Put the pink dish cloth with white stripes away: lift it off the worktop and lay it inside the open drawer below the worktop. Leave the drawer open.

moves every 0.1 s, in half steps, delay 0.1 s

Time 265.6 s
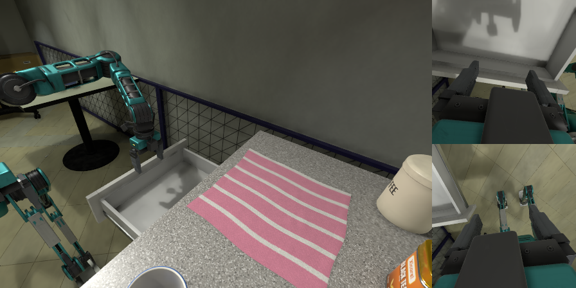C535 R387611321500600500441500419094e347558260 L442635402500600500441500419094e399557457

hold
L508492495499498497500
L520480486498498496500
L535466472497496493500
L552452461495494490500
L562442456494492487500
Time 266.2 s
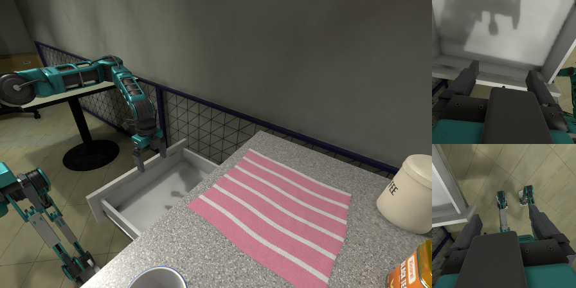C535 R387611321500600500441500419094e347558260 L448629397504600498443501418094e400561456

L564438452492492486500
L565438450493492484500
L568436450493490484500
L568436450492490486500
L567436452492492486500
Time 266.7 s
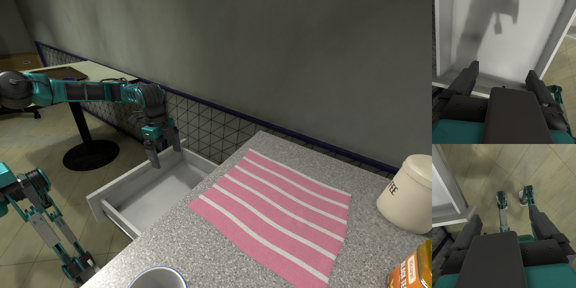C535 R387611321500600500441500419094e347558260 L468610383519598491451502413094e413582440

L567438452493492484500
L568438450493492484500
L572442447493490481500
L575446445490488478500
L578454444489488479500
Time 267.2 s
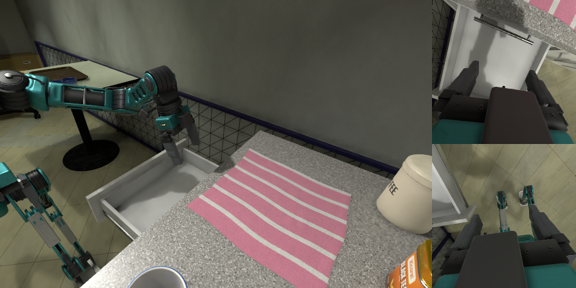C535 R387611321500600500441500419094e347558260 L486594370533593487459502409094e422581424

L581464444493490481500
L583478440493492484500
L584492439494494487500
L580508441494494487500
L575520445496494488500
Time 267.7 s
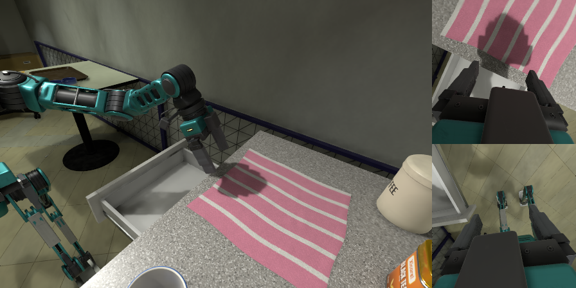C535 R387611321500600500441500419094e347558260 L508587353547587484467501406094e428574402

L561526457496494491500
L544524470495496492500
L525518485497498493500
hold
hold
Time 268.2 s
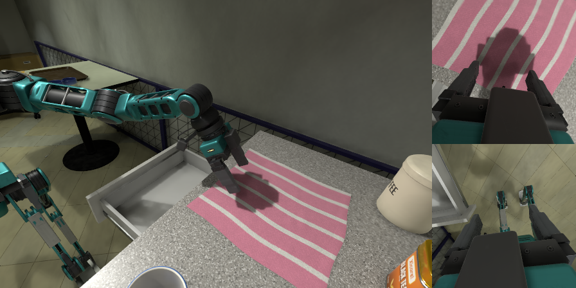C535 R387611321500600500441500419094e347558260 L520592344553583483470500405094e428568385

hold
L502502501
hold
hold
L500506500
L500510500
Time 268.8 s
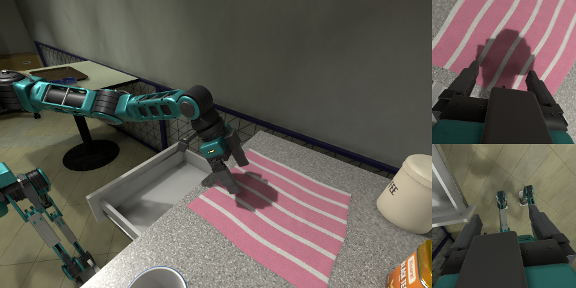C535 R387611321500600500441500419094e347558260 L520593345553583483470500405094e428568386

L502512501
L500510500
L500512500
L500512500
L500512500
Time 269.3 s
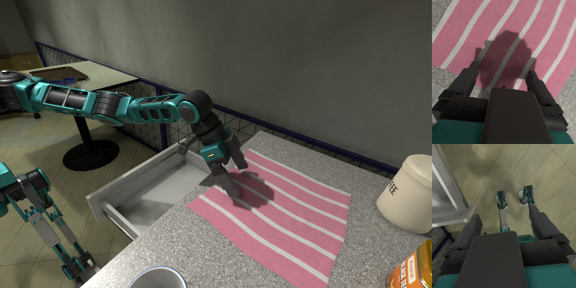C535 R387611321500600500441500419094e347558260 L520596345554583483470500405094e428570386

L500510500
L500510500
L500510500
L500516500
L500502500500500500500
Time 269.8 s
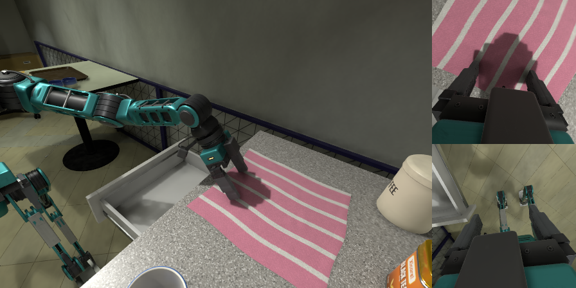C535 R387611321500600500441500419094e347558260 L520598345554582483470500405094e428572387

hold
hold
L500502500
hold
hold
hold
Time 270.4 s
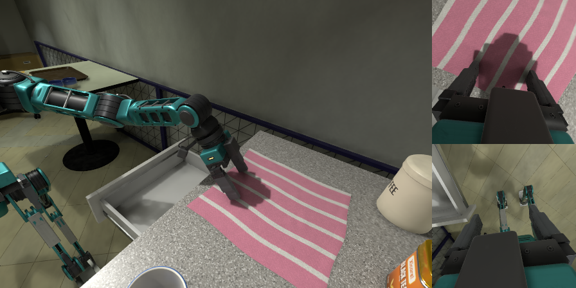C535 R387611321500600500441500419094e347558260 L520598345554582483470500405094e428572387

L500506500501500503500
L500508500
L500510500
L500512500500500500490
hold
L500512500500500500490
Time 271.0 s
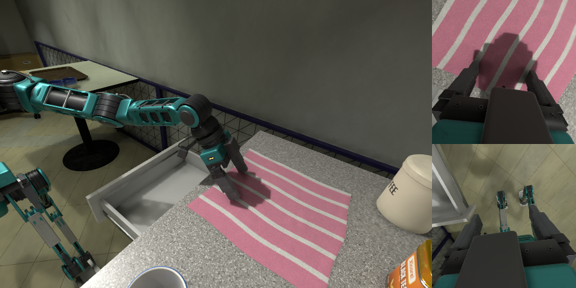C535 R387611321500600500441500419094e347558260 L520598345554582483470500405094e428572387

L502512501500500500490
L501512503500500500490
L502512501500500500490
L502512501501500503490
L502512501501500503490
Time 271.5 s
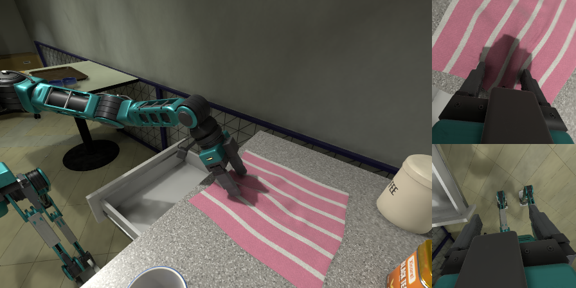C535 R387611321500600500441500419094e347558260 L520598344555582483470500405067e428573387

L502512501500500500490
L502510501500500500490
L502512501500500500490
L502512501500500500490
L502510501500498500490
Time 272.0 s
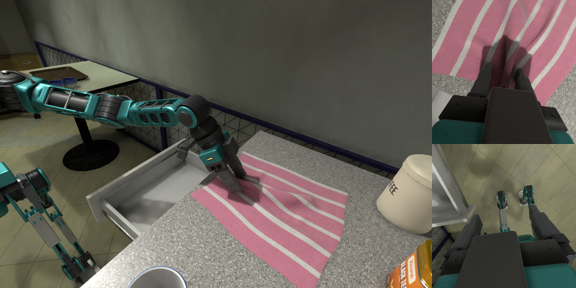C535 R387611321500600500441500419094e347558260 L520597344556581482470500405046e428573388

L502512501500498500490
L502512501500500500490
L501512503500500500490
L501512503500500500490
L502512501502500501490
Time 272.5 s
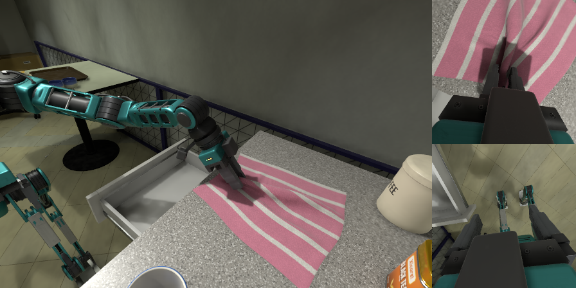C535 R387611321500600500441500419094e347558260 L520597344557580482470500405022e428574389

L502512501501500503492
L502510501499500502494
L502510501500500500500
hold
hold
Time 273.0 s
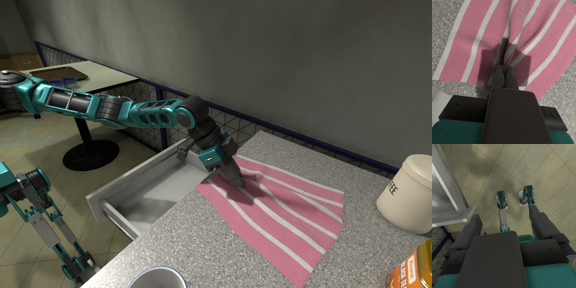C535 R387611321500600500441500419094e347558260 L520597344558580482470500405006e428575390

hold
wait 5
L501488503500500500500
L499470506
L499436509499500495500
L497412510497500493500
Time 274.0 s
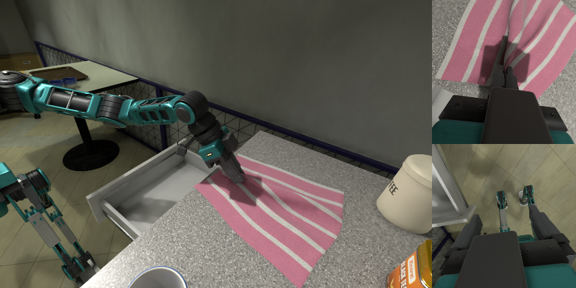C535 R388611321500600500441500419094e347558260 L520593345558579482470500405006e428574390

L497400512497498493500
L496396514497498493500
L494394513498500492500
L496394514500500493500
L496394514499500495500
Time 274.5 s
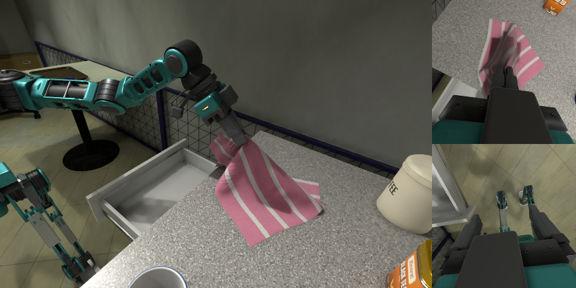C535 R387611321500600500441500419094e347558260 L519564349564574480470500405006e429562391

L494394513497500493500
L490396520498500492500
L487400529499500490500
L479410543496498491500
L472422558497496493500
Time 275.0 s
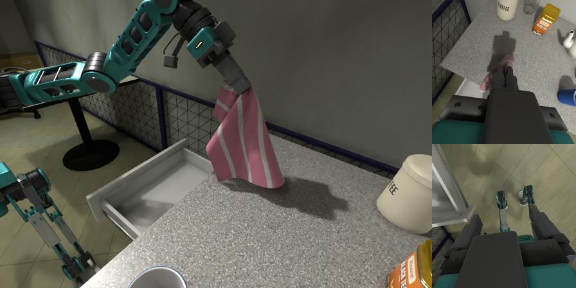C535 R387611321500600500441500419094e347558260 L515533357570569479471500404006e426544390

L464440574500492496500e500492554
L457458584501490498500
L452478590500490500500
L451494592499490502500
L452504590499490502500
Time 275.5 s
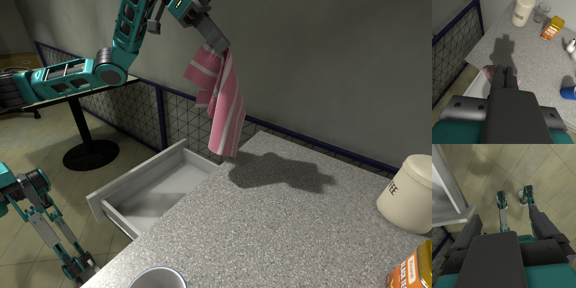C535 R387611321500600500441500419094e347558259 L504523380573567485479500402006e426547407

L455508583500490500500
L463508564
L476508544501496503500
L489504522
hold
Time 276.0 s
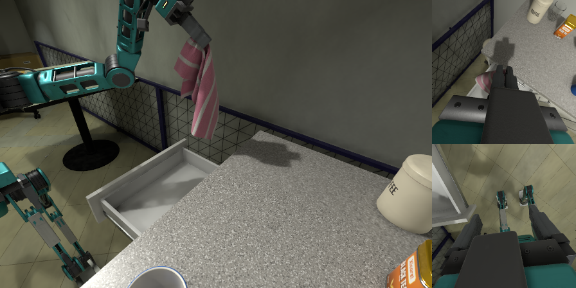C535 R387611321500600500441500419094e347558259 L495524395573567489485500401006e425552419

hold
hold
hold
hold
hold
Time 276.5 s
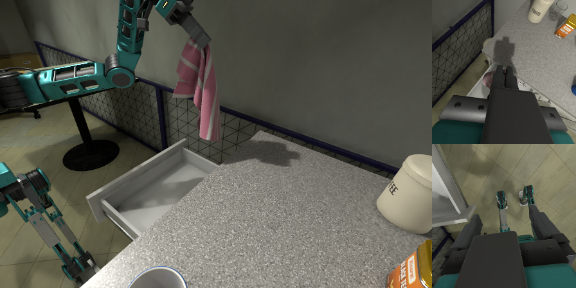C535 R387611321500600500441500419094e347558260 L495524395573568489485500401006e425552419

hold
hold
hold
hold
L500520500499500502500
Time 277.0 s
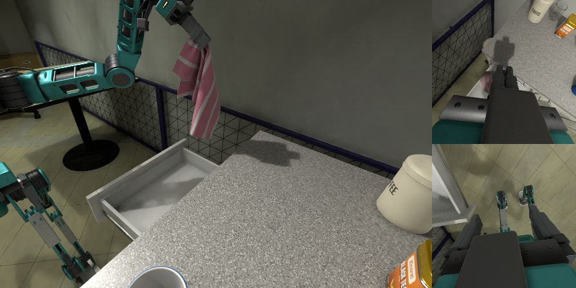C535 R387611321500600500441500419094e347558260 L495524395573568489485500401006e425552419

L500544500500500504500
L502570501502500508500
L500588500502500513500
L500598500501500514500
L500604500502500515500e483544539
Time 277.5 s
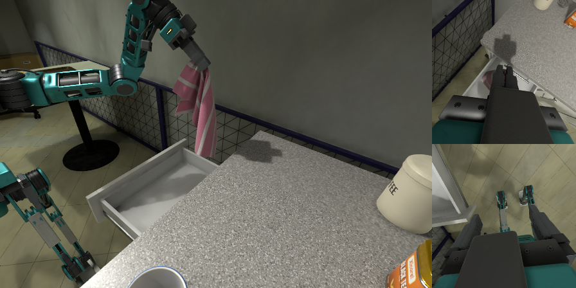C535 R387611321500600500441500419094e347558260 L495542395568573489485500401006e424561424

L500606500503500514500
L497606501503500514500
L498604499502500515500
L500604500501500514500
L500604500501500514500
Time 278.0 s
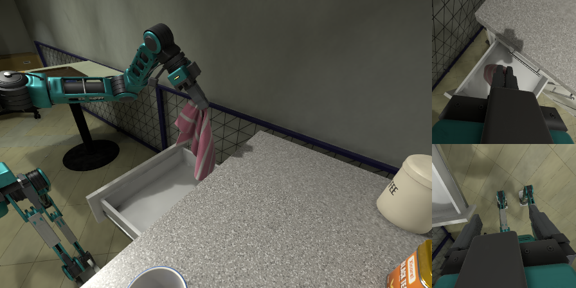C535 R387611321500600500441500419094e347558260 L495571395557582492485500401006e419572433

L497604501502500515500
L497604501502500515500
L496602500502500515500
L489602496502500515500
L479602492502502515500
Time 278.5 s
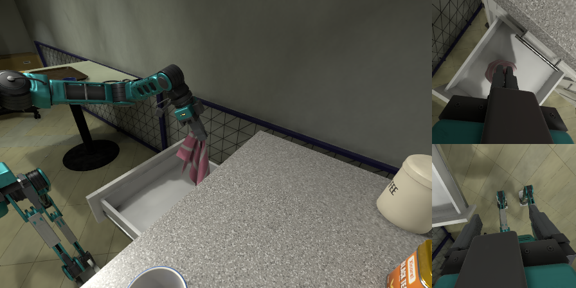C535 R387611321500600500441500419094e347558260 L494600395545589493485500401006e415580438

L466598491502500515500
L453592488501500517500
L445586483501500517500
L439582482503500518500
L434582481503500518500
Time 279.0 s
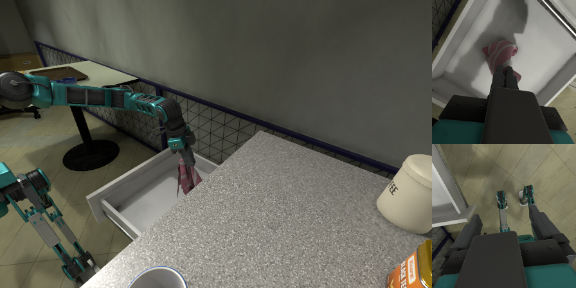C535 R387611321500600500441500419094e347558260 L481629391529596495485500401006e410587442

L432582480503500518500e488510509
L434580481503500518500e488516504
L434578481501500517500e488522500
L432580480501500517500
L434578481503500518500
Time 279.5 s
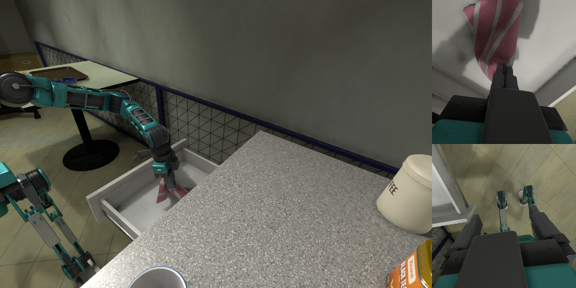C535 R388611321500600500441500419094e347558260 L464649386514599498485500401006e407590442

L442570484502500515500
L452560487502500513500
L461544491501500510500
L472532492502500508536
L486518496
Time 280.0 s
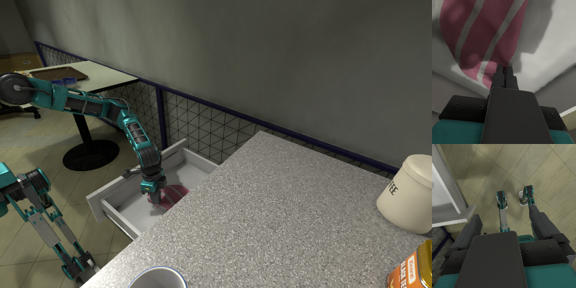C535 R387611321500600500441500419094e347558260 L450666382501600500485500401006e405598440

L497508498
hold
hold
hold
hold
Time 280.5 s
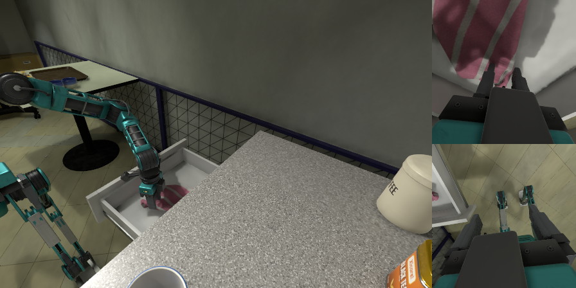C535 R387611321500600500441500419094e347558260 L449668382500600500485500401042e405599439

hold
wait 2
L497486501500500500540
L495468504500500500540
L495448504500500500540
L496434502500500500540
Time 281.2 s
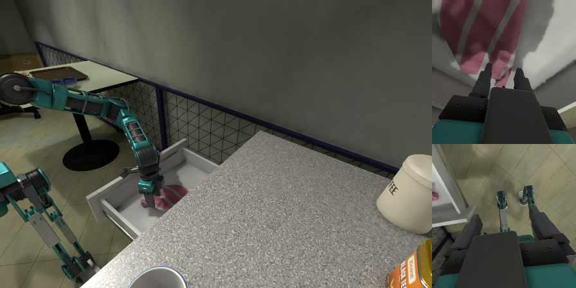C535 R387611321500600500441500419094e347558260 L448663382500600500485500401049e405597441

L496420502500502500540
L495412504
L495410504
L496410502
L496416502
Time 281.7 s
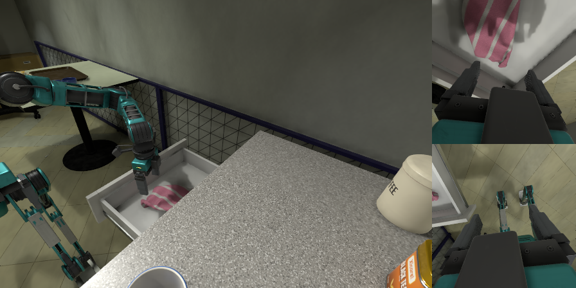C535 R387611321500600500441500419094e347558260 L447639383501600500484500401093e406588445

L496426502
L496444502
L497462501
L500482500
L500496500
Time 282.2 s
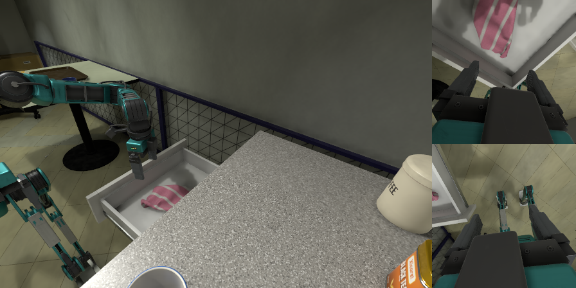C535 R387611321500600500441500419094e347558260 L446623384501600500484500401094e408583445

hold
hold
hold
hold
hold
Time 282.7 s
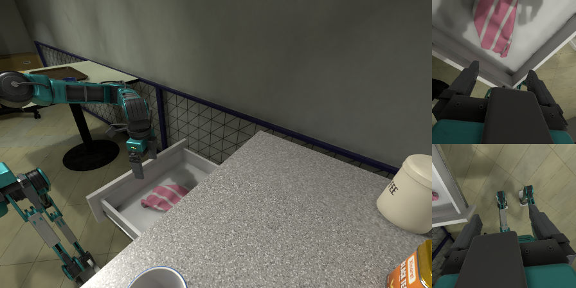C535 R387611321500600500441500419094e347558260 L446623384501600500484500401094e408583445

hold
hold
hold
hold
hold
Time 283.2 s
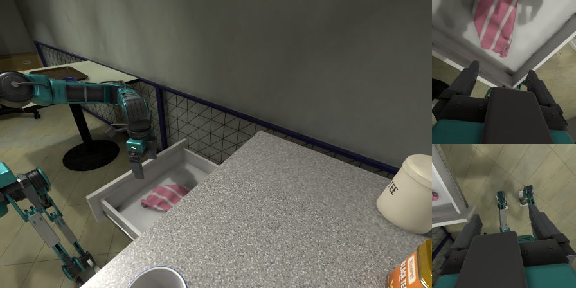C535 R387611321500600500441500419094e347558260 L446623384501600500484500401094e408583445

done
